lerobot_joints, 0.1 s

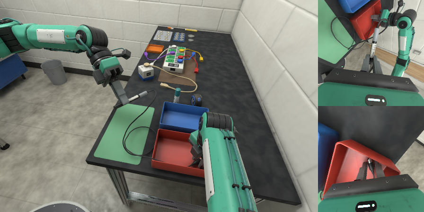R joints 85 31 -95 70 88 -81 51, 720 -220 15, 0 -1 -100, -20 -98 1, 24. L joints 86 40 -79 103 -65 55 -124, 575 17 222, -2 -77 -64, 0 -64 77, 11. Torso joints 562. Camera 424 -307 552, 48 52 -71, 76 -64 5
{"right_j1.pos": 84.8, "right_j2.pos": 30.8, "right_j3.pos": -95.5, "right_j4.pos": 70.2, "right_j5.pos": 88.2, "right_j6.pos": -80.9, "right_j7.pos": 51.4, "right_grip.pos": 22, "left_j1.pos": 86.1, "left_j2.pos": 40.1, "left_j3.pos": -79.1, "left_j4.pos": 103.3, "left_j5.pos": -65.0, "left_j6.pos": 55.3, "left_j7.pos": -124.2, "left_grip.pos": 10, "t1.pos": 561.9}

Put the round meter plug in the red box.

{"right_j1.pos": 84.8, "right_j2.pos": 30.7, "right_j3.pos": -95.5, "right_j4.pos": 70.2, "right_j5.pos": 88.2, "right_j6.pos": -80.9, "right_j7.pos": 51.4, "right_grip.pos": 22, "left_j1.pos": 86.1, "left_j2.pos": 40.1, "left_j3.pos": -79.1, "left_j4.pos": 103.4, "left_j5.pos": -65.0, "left_j6.pos": 55.3, "left_j7.pos": -124.2, "left_grip.pos": 0, "t1.pos": 561.9}
